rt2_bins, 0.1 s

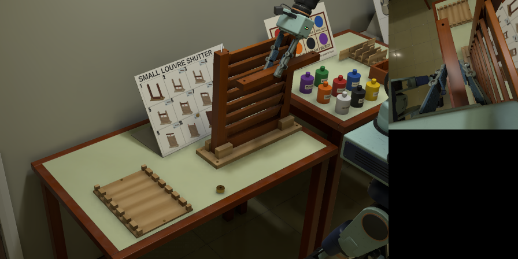R 433 119 356, -2 51 -86, 100 1 -1, 33. Base. Camera -685 1302 1169, 66 -51 -55, -61 -80 1

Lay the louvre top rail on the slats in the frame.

0 138 128 148 128 128 128 255 128 128 128
